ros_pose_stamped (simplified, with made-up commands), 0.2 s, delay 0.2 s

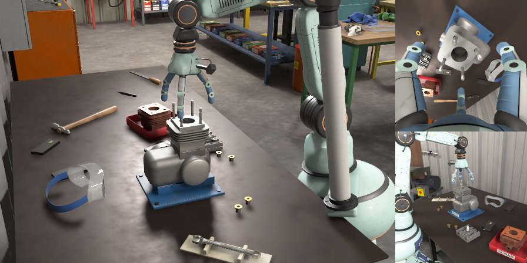R 334 202 266, 0 -1 -100, 74 67 0, 142, tips 0 -79 147, 68 40 148, -68 39 147. Base. Camera -109 1301 711, 32 -85 -41, -94 -35 0
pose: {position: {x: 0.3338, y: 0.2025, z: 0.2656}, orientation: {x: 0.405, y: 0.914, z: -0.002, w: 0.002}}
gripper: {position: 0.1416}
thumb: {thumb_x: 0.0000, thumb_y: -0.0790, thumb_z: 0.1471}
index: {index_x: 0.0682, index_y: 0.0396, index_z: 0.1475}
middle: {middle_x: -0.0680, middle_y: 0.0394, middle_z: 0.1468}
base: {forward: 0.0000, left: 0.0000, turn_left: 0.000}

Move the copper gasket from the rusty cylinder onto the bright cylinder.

pose: {position: {x: 0.3442, y: 0.1900, z: 0.3010}, orientation: {x: 0.372, y: 0.928, z: -0.001, w: 0.003}}
gripper: {position: 0.1095}
thumb: {thumb_x: 0.0000, thumb_y: -0.0649, thumb_z: 0.1471}
index: {index_x: 0.0529, index_y: 0.0306, index_z: 0.1469}
middle: {middle_x: -0.0505, middle_y: 0.0291, middle_z: 0.1468}
